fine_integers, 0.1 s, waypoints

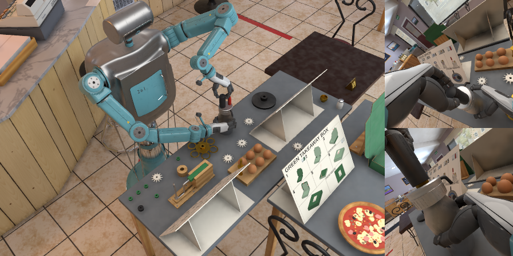R 400 257 86, -40 85 -35, 90 43 1, 71, tips 15 3 125, 21 89 125, 4 91 125. L 395 241 261, 0 0 -100, -74 -68 0, 30, tips 15 -23 124, 22 -68 126, 4 -67 125. Base. Camera 1312 -735 1486, -52 43 -73, 70 71 -7
40041,25747,8568,-10682,-16912,-7509,7149,1519,341,12453,2130,8902,12521,433,9080,12531,39482,24119,26122,28757,-12611,22,2955,1544,-2313,12445,2209,-6834,12608,396,-6702,12526,0,0,0

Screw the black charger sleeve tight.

40034,25701,8586,-10669,-16905,-7505,5718,1774,3733,12142,2020,6642,12358,412,7925,12426,39464,24054,26158,31278,-2529,55,3924,1547,-1969,12446,2100,-7315,12520,396,-7247,12522,5,-6,0
